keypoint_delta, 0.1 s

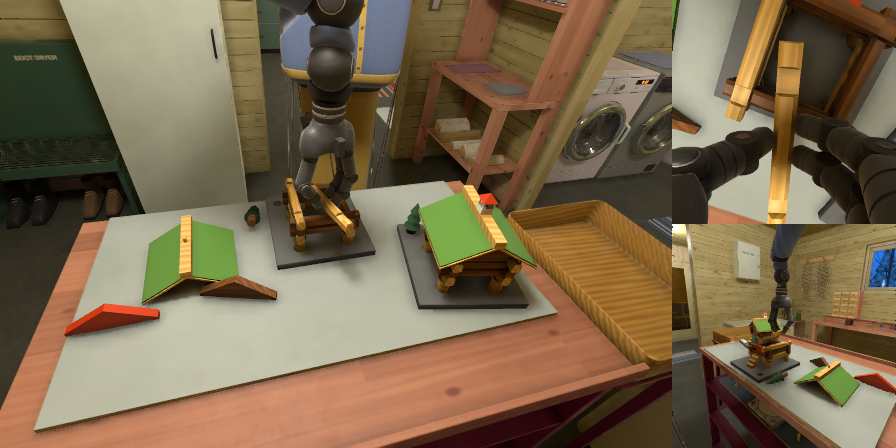R -1 434 591, 0 100 -1, 84 1 54, 13, tips 0 -19 177, 15 17 178, -15 16 179. Base. Camera 617, 3 65 76, 100 -5 0

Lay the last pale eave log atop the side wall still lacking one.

R517501537511501512493500492t500510496i500492497m500491497 B500500500
